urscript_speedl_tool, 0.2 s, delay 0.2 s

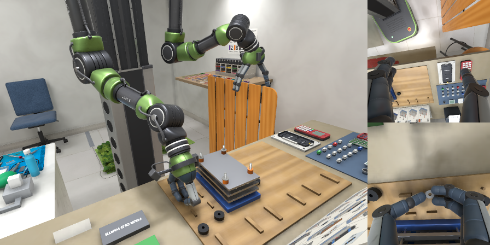R -24 416 462, 0 100 0, -49 0 87, 9, tips 0 -14 130, 12 13 131, -12 12 130. L 272 208 889, 0 100 0, 97 0 26, 126, tips 0 75 145, 12 -74 147, -12 -74 147. Base. Camera 429, -2 37 93, 100 7 0

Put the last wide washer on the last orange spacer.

speedl(in_tool([0.000, 0.000, 0.000, 0.00, 0.00, 0.00]), a=5) # right
rq_move(250) # right
set_thumb([0.000, 0.000, 0.000]) # right
set_index([0.000, -0.013, 0.000]) # right
set_middle([0.000, -0.013, 0.000]) # right
speedl(in_tool([0.000, 0.000, 0.000, 0.00, 0.00, 0.00]), a=5) # left
rq_move(0) # left
set_thumb([0.000, 0.000, 0.000]) # left
set_index([0.000, 0.000, 0.000]) # left
set_middle([0.000, 0.000, 0.000]) # left
set_base([0.000, 0.000, 0.00])
